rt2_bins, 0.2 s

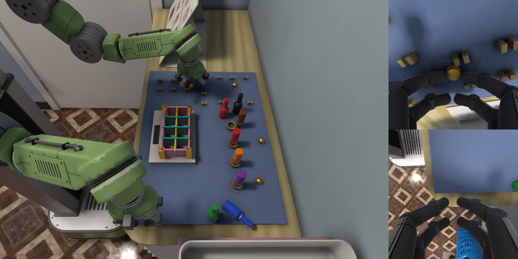R 423 -321 998, 0 0 -100, 100 1 0, 11, tips 18 -14 147, 18 13 146, -18 14 146, -18 -14 146. L 549 214 898, 11 29 -95, -93 36 0, 17, tips 18 17 131, 18 -17 131, -18 -11 130, -18 9 131. Base. Camera 531 -461 1570, 2 55 -83, 100 -1 2

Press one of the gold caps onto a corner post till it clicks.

0 128 128 128 128 128 128 232 128 128 128 128 128 128 128 128 128 128 128 128 128 128 128 128 128 128 220 128 128 128 128 128 128 128 130 128 128 126 128 128 128 128
